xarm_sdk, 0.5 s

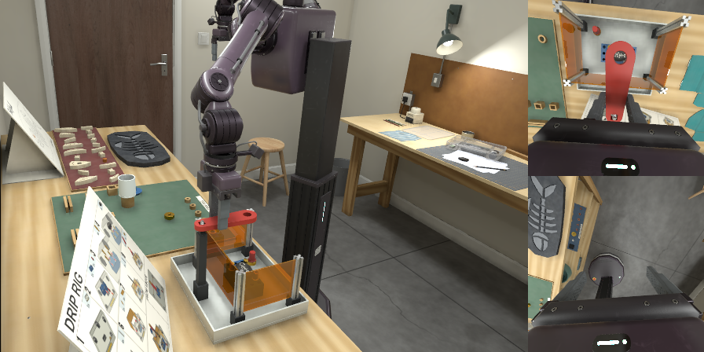R 504 -182 393, 0 0 -100, 0 -100 0, 110. L -241 698 207, 0 0 -100, -90 43 0, 36. Base. Camera -759 1318 655, 51 -77 -39, -81 -58 8
right.set_servo_cartesian([503.9, -182.4, 393.1, 180.0, 0.1, 0.0])
right.set_gripper_position(850)
left.set_servo_cartesian([-240.6, 698.4, 206.9, 179.9, 0.0, -115.7])
left.set_gripper_position(277)
base.move(0.0, 0.0, 0.0)

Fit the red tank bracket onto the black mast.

right.set_servo_cartesian([503.8, -182.3, 393.1, 180.0, 0.2, 0.0])
left.set_servo_cartesian([-241.4, 698.9, 196.4, 179.8, 0.0, -115.7])
left.set_gripper_position(0)
base.move(0.0, -0.1, 0.0)
